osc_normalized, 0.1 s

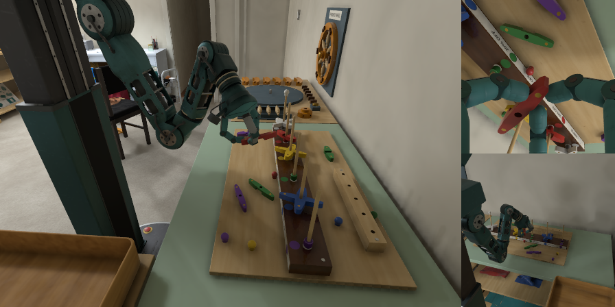R 456 -85 154, 28 4 -96, -46 88 -10, 19, tips 0 -19 136, 14 8 136, -15 9 136. Base. Camera 476 -694 476, -10 85 -51, 99 11 -1

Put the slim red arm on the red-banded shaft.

[0.053, 0.135, 0.030, -0.004, -0.018, 0.093, 0.95, 0.000, 0.000, 0.000, 0.000, 0.000, 0.000, 0.000, 0.000, 0.000, 0.000, 0.000, 0.000]
